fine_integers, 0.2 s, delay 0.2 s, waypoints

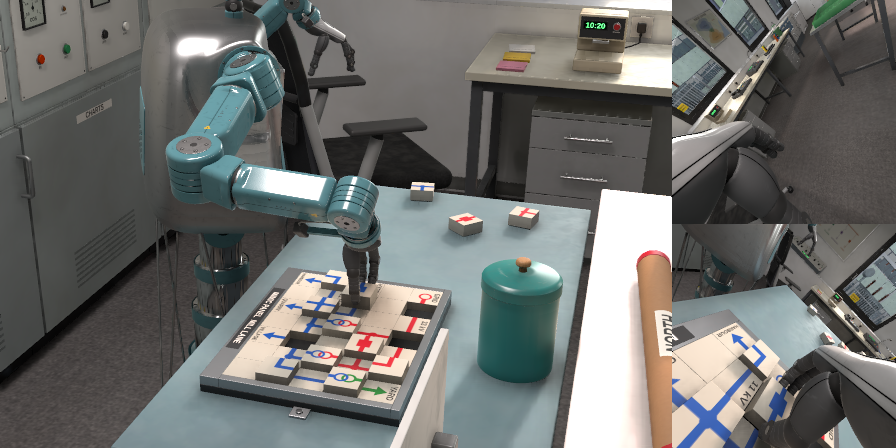R 172 -581 52, 1 0 -100, 49 87 0, 44, tips 15 16 124, 20 75 125, 4 75 126. L 353 422 181, 0 0 -100, -97 -26 0, 96, tips 15 12 123, 21 -106 124, 4 -106 125. Base. Camera -210 -1995 789, 21 90 -39, 97 -23 1
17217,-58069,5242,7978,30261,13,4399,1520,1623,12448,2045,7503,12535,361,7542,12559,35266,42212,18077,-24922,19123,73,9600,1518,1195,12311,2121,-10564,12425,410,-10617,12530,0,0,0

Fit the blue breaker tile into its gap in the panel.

17217,-58069,4242,7993,30247,-1,2904,1531,3399,12148,2049,6279,12334,463,6918,12457,35269,42228,17986,-24922,19123,73,9600,1517,1194,12311,2121,-10562,12426,410,-10615,12531,-46,-34,-4
